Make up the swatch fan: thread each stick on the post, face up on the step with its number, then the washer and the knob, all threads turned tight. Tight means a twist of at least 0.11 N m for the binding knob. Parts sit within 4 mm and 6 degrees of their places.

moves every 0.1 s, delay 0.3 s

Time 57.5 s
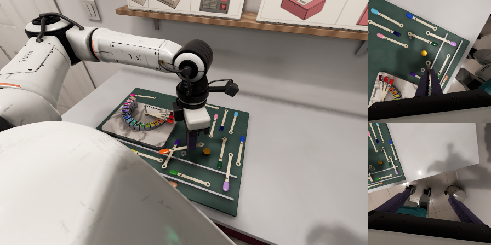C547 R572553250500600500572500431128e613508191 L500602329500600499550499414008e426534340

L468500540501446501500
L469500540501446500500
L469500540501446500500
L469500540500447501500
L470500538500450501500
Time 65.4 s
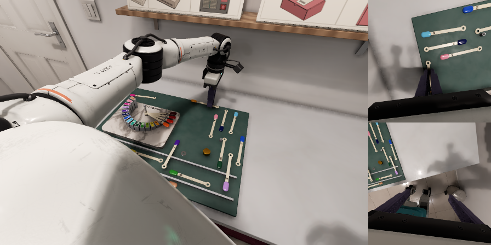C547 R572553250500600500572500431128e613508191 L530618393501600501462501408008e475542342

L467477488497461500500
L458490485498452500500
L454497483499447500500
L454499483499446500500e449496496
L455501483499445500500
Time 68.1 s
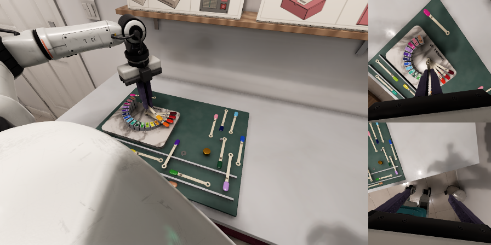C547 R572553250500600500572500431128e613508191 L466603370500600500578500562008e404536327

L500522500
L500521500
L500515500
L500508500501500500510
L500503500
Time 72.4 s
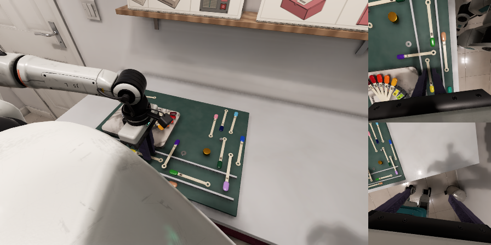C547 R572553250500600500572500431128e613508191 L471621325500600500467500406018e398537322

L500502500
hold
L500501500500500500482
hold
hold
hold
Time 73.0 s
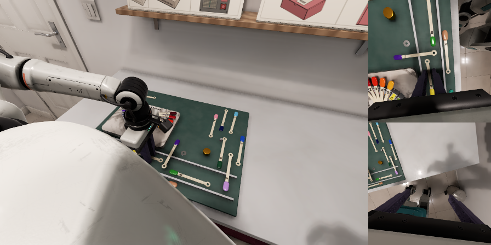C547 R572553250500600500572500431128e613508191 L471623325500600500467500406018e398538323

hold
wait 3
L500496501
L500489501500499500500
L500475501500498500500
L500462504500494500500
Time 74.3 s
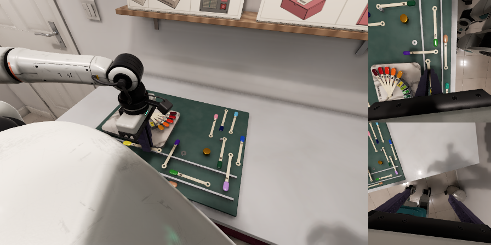C547 R572553250500600500572500431128e613508191 L471607329500600501486501401008e396536320

L495500534501446500500
L495500533501446500500
L495500533501446500500
L495500534501446501500
L495500533501447501500
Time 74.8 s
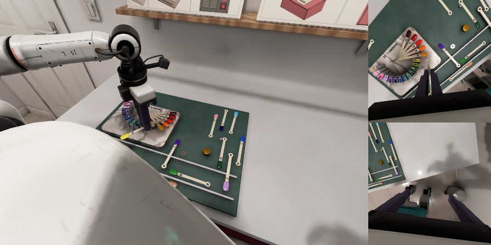C547 R572553250500600500573500431128e613508191 L468602346500600499574499433008e398536322

L496500530501451500500
L496500526501457500500
L497500518500471500500
L498501509500485500500
L500501503
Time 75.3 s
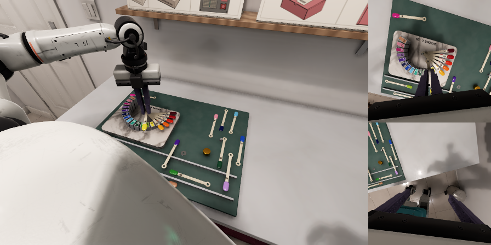C547 R572553250500600500572500431128e613508191 L466602363500600500597500523008e402537326

L500501501501499500500
L500501500
hold
L500501500
hold
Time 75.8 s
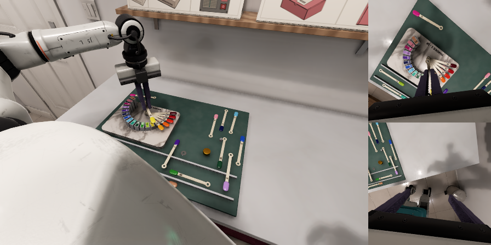C547 R572553250500600500572500431128e613508191 L465602367500600500590500543008e402537326

hold
hold
L500501500
L500502500
L500503500
L500505500
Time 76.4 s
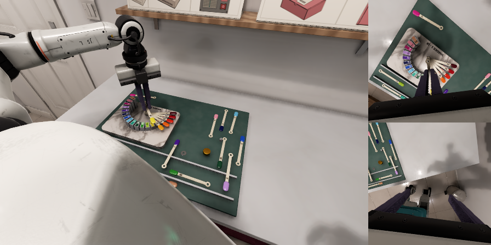C547 R572553250500600500572500431128e613508191 L465603367500600500590500543008e402537326

L500512500
L500518500
L500520500
L500519500
L500514500
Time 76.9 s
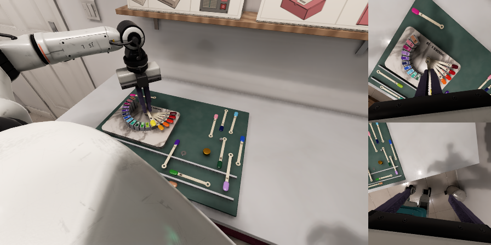C547 R572553250500600500572500431128e613508191 L465608367500600500590500543008e402537326

L500508500500500500510
L500504500
hold
hold
hold
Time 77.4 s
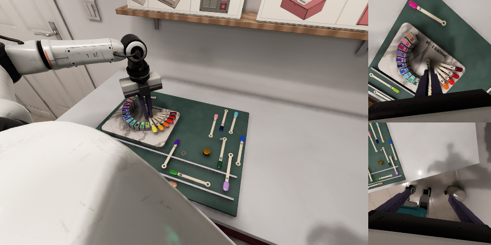C547 R572553250500600500572500431128e613508191 L465615367500600500590500543018e403538326

hold
L500494500
L498487499500499500500
L491480495500495500500
L481477489500490500500
L464483480500482500500
L448494472499475500500
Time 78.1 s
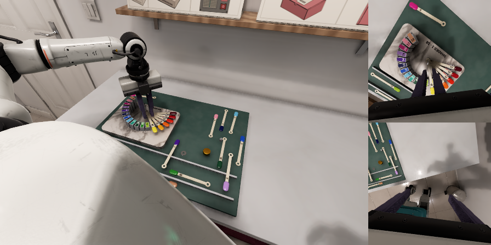C547 R572553250500600500572500431128e613508191 L464611367500600500590500544018e401537325

L440504467499472500500e462483444
L440510466500471500500e468486441
L443519467499472500500
L448525470499474500500
L463521480499482500500
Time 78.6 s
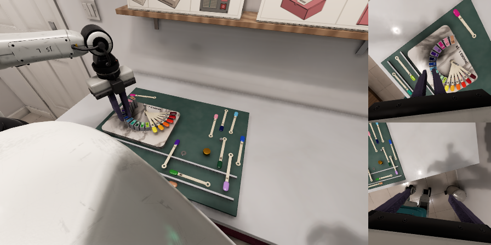C547 R572553250500600500572500431128e613508191 L440606353500600500564500577018e383529300

L480512489500491500500
L492506496500496501500
L498503499
L500502500
hold
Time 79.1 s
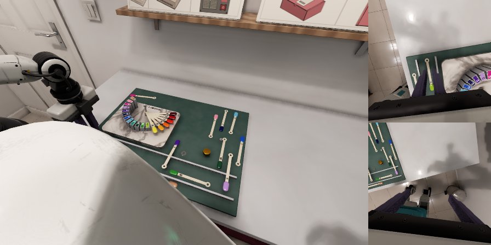C547 R572553250500600500572500431128e613508191 L420617342501600500534500594018e378525284

hold
hold
L500506501e499504500
L500511500
L500513500
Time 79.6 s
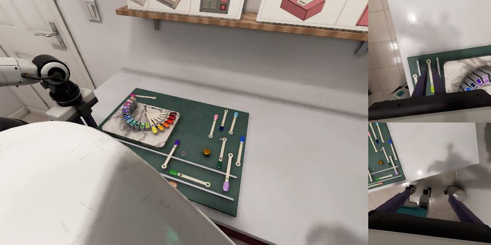C547 R572553250500600500572500431128e613508191 L419617342500600500534500594018e378525284

L500512500
L500509500
L501505500
hold
L500501500500500500482
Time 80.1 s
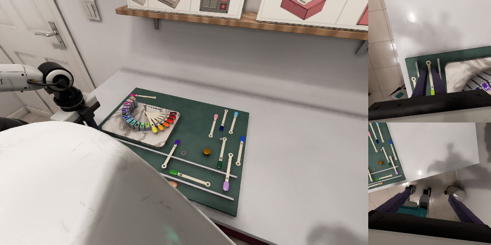C547 R572553250500600500572500431128e613508191 L419623342500600500534500594018e379526286

hold
hold
hold
hold
hold
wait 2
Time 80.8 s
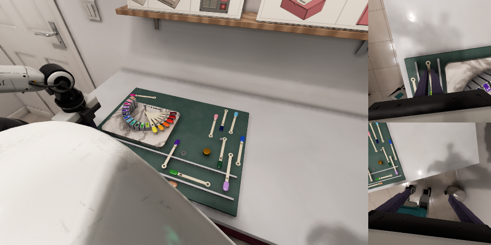C547 R572553250500600500572500431128e613508191 L419623342500600500534500594008e379526287

L500496500
L500489500
L501475501500501500500
L505463503500503500500e499500494
L515459509500510500500
L528464517499519500500
L542477526499528500500
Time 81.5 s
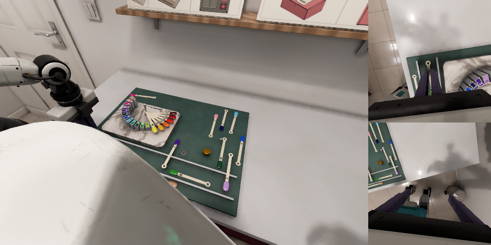C547 R572553250500600500572500431128e613508191 L421611343500600500537500593008e378525284

L553490533500535500500
L559497535500539500500
L559500535500539500500
L551500531501533499500
L540500524501526499500
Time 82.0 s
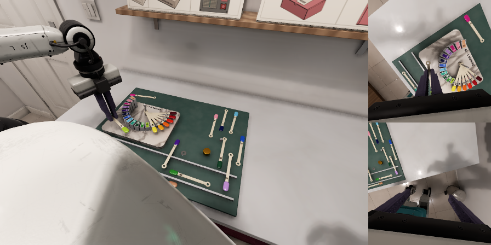C547 R572553250500600500572500431128e613508191 L444602357499600499579501561008e388530308

L525500515501517499500
L512500508501509500500
L504501503
hold
L500502499
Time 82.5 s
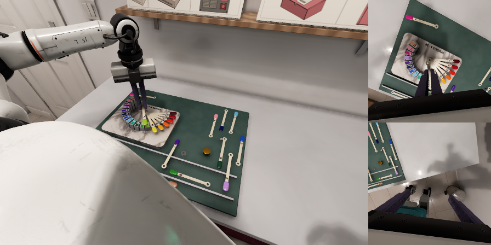C547 R572553250500600500573500431128e613508191 L462602368500600499597501522008e401537325

hold
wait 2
L499501500
L499502500
L500504500
L500506501
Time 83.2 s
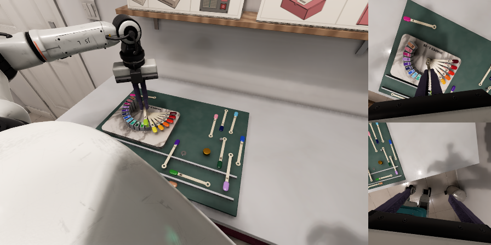C547 R572553250500600500572500431128e613508191 L463603368500600500598500522008e401537325

L500511501
L500516500
L500519500
L500519500
L500513500
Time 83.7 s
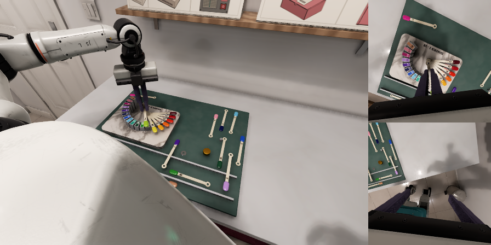C547 R572553250500600500572500431128e613508191 L463607368500600500598500522008e401537325

L500508500500500500510
hold
hold
hold
hold
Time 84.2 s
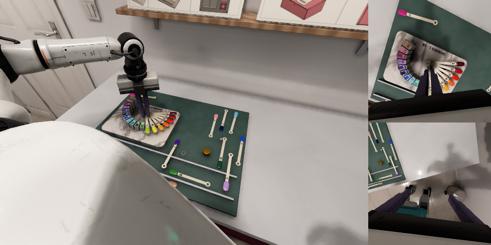C547 R572553250500600500572500431128e613508191 L462614368500600500598500522008e402538326

hold
L501494499500501500500
L502488497500503500500
L508488489500511500500
L517491478500521500500
L528494464500534500500
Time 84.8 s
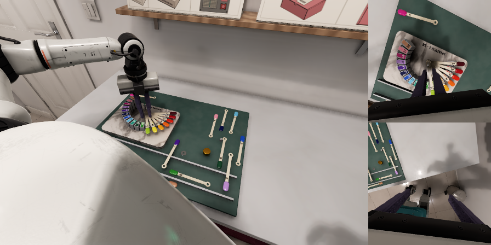C547 R572553250500600500572500431128e613508191 L463612368500600500598500521018e401538325

L536498453500545500500
L540500448500552500500
L542500446499554500500e524507519
L543501445499554500500
L543500446499553500500
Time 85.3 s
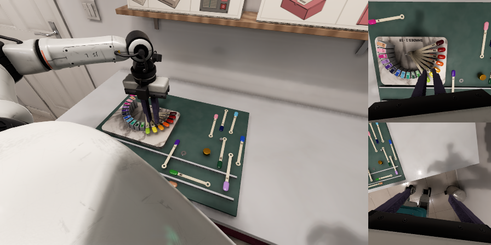C547 R572553250500600500572500431128e613508191 L476609350499600501593501462018e406540329

L542502445499553500500
L541504446499552500500e557514521
L536511453499546500500e555514515
L530517462499538499500e548515507
L519516475499524499500
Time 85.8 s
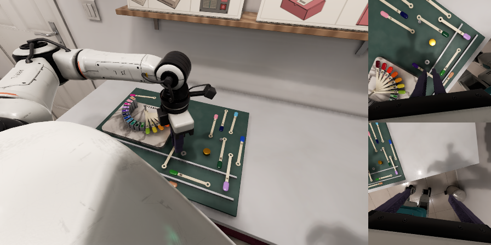C547 R572553250500600500572500431128e613508191 L500609320499600501515501401018e431547341

L510511487499512499500
L504506495
L501503499
hold
L499501501500500500500
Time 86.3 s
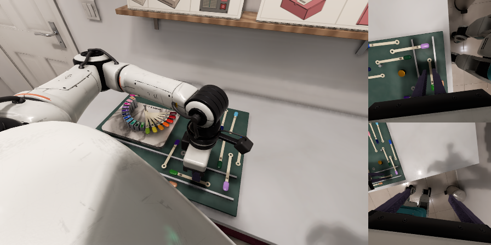C547 R572553250500600500572500431128e613508191 L511616305500600500465500406018e447552343

hold
L500500500
hold
hold
L500506500
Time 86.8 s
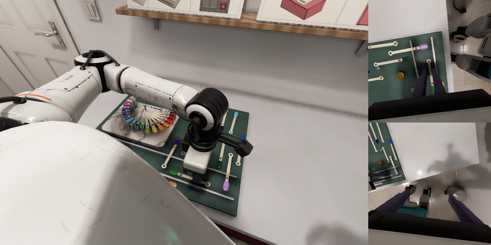C547 R572553250500600500572500431128e613508191 L511617305500600500465500406018e446552343

L500511500
L500513501
L500513500
L500509500
L500504500
L500502500
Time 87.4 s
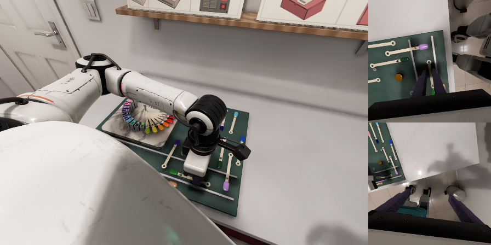C547 R572553250500600500572500431128e613508191 L511622305500600500465500406018e446555343

hold
L500501500500500500482
hold
hold
hold
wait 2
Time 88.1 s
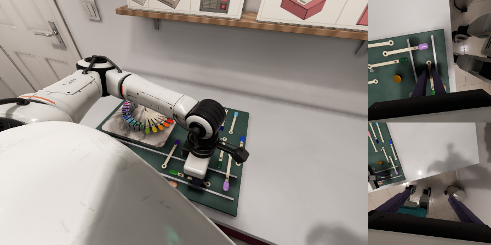C547 R572553250500600500572500431128e613508191 L511623305500600500465500406009e446555343

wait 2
L500496500
L500489500
L499475502500498500500
L497462505500496500500
L489459513500488500500
L480464524500479501500
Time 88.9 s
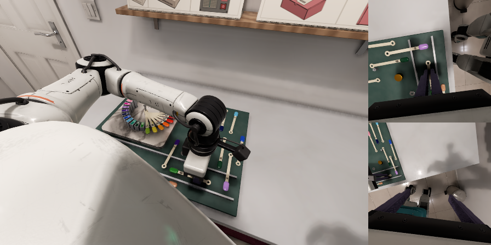C547 R572553250500600500572500431128e613508191 L511615306500600500467500406008e446553343

L470477537500468501500
L462490547500458501500
L457498552500453500500
L456500555500452500500
L456500555500452501500
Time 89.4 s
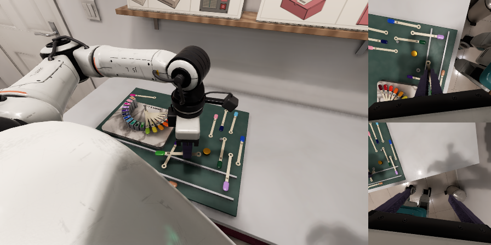C547 R572553250500600500572500431128e613508191 L498602321500600500514500401008e426544340

L456500555501452501500
L456501554501453501500
L457501552501454501500
L464500545501461500500
L472500536501470500500
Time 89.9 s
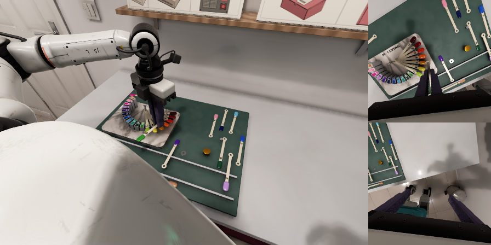C547 R572553250500600500572500431128e613508191 L474602351500600499587499451008e403538327

L483500522501481501500
L492500511501490501500
L498501504
L500502501
hold
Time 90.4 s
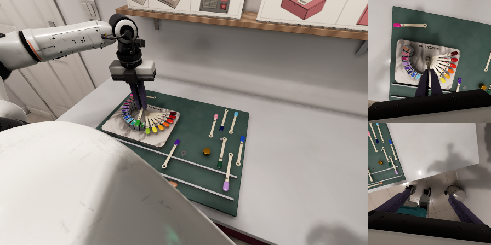C547 R572553250500600500572500431128e613508191 L461602368500600500600500500008e400536324

hold
hold
L501502500
L501503500
L500504500
L500505500
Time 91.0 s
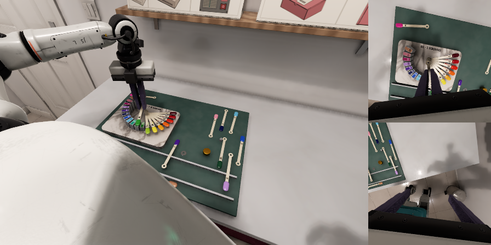C547 R572553250500600500572500431128e613508191 L461603368500600500600500499008e400536324

L500510500
L500516500
L500518500
L500517500
L500512500
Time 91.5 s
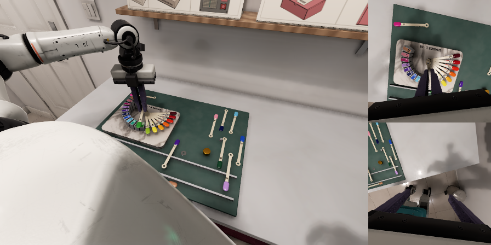C547 R572553250500600500572500431128e613508191 L461608368500600500600500499008e400537324

L500507500500500500510
hold
L500501500
hold
hold
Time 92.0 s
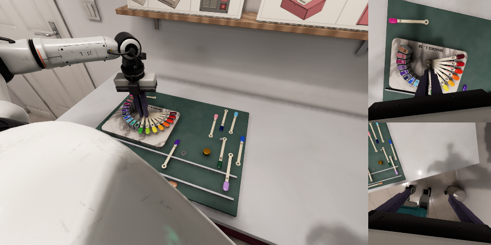C547 R572553250500600500572500431128e613508191 L461613368500600500600500499008e400537324

hold
L501494499
L504489498
L514489495500502500500
L527492490500504500500
L543496483500505500500
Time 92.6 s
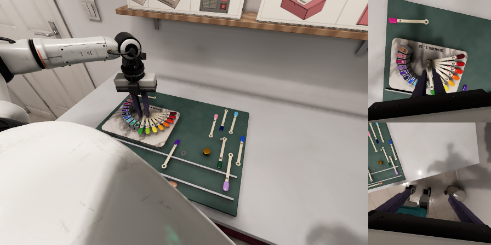C547 R572553250500600500572500431128e613508191 L461612368500600500600500500018e400537324

L556499477500506500500e533509525
L563500475500507500500
L565499475500508500500
L565501473500508500500
L566500474500507500500
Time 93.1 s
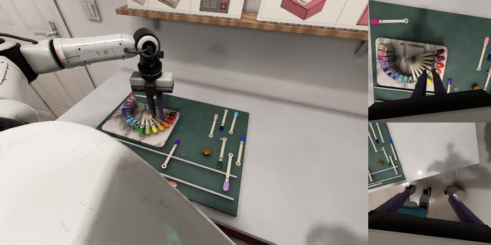C547 R572553250500600500572500431128e613508191 L483609359500600500600500491018e415542335

L566501474500507499500
L564504475500507499500e560505509
L557511477500507499500e556507503
L547517481500506499500e545509499
L530517487500504499500e529509497
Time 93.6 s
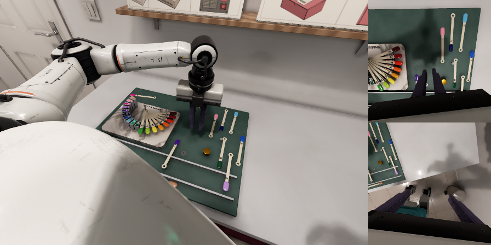C547 R572553250500600500572500431128e613508191 L518609345499600500597501477018e447547344

L515511494
L505506498
L501504499
hold
hold
